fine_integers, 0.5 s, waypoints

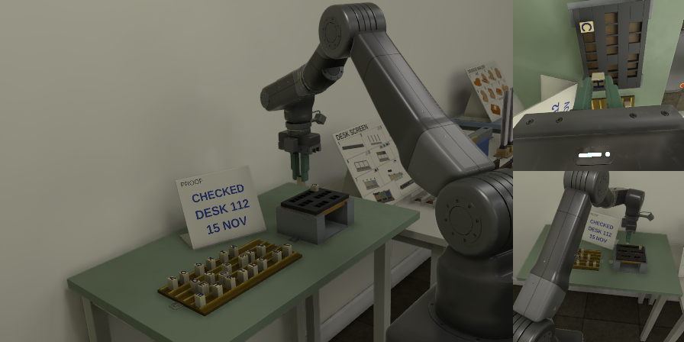R 661 -289 156, 0 1 -100, -100 1 0, 19. Base. Camera -202 784 609, 66 -69 -30, -73 -68 -6
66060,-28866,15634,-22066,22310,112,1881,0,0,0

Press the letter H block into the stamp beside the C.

67119,-34566,13418,-22177,22209,22,0,-3,-1,-1
